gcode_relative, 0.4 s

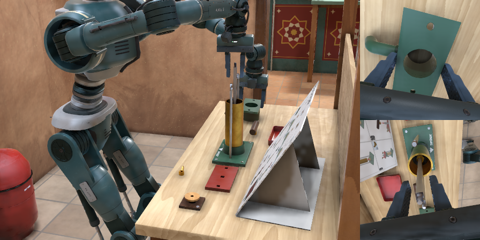R 491 -4 284, 0 0 -100, -100 -9 -1, 32. L 499 331 67, -5 1 -100, 100 0 -5, 74. Base. Camera 743 -1390 681, -28 89 -37, 96 29 -3

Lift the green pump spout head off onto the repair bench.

T1 G91 G1 X-0.4 Y-0.1 Z-4.8
T2 G91 G1 X-0.2 Y0.2 Z-0.7 A0.0 B0.0 C0.0 S62.7
